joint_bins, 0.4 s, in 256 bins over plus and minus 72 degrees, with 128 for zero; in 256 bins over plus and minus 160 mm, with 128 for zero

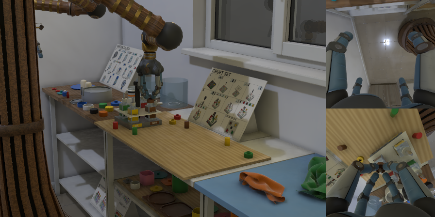R joints 31 58 -103 104 55 -87 -21, 550 -7 160, 1 0 -100, -15 99 0, 24, tips 0 -22 178, 22 0 179, -1 22 179, -22 1 178. L joints 21 68 101 131 -66 -97 -21, 111 655 309, 0 0 -100, 66 -75 0, 195, tips 0 110 179, 110 0 179, 0 -110 179, -110 0 179. Torso joints 560. Base. Camera -548 -2062 698, 48 84 -25, 87 -49 0

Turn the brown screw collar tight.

128 126 128 126 126 128 135 31 128 128 128 128 128 128 128 128 128 128 128 129 128 128 128 128 128 128 128 255 128 128 128 128 128 128 128 128 128 128 128 128 128 128 128 128
